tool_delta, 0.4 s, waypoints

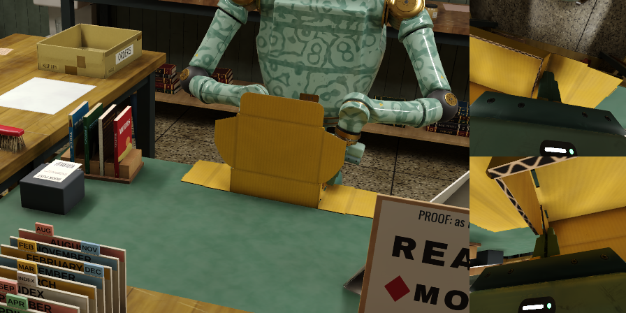R 46 787 1664, -20 74 -64, 96 1 -28, 2. L 307 807 1658, -20 98 -2, 94 18 -27, 0. Base. Camera 839, 2 41 91, 100 -5 0

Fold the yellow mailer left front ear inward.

R508500510499502498501 L516450507480508501500 B500500500
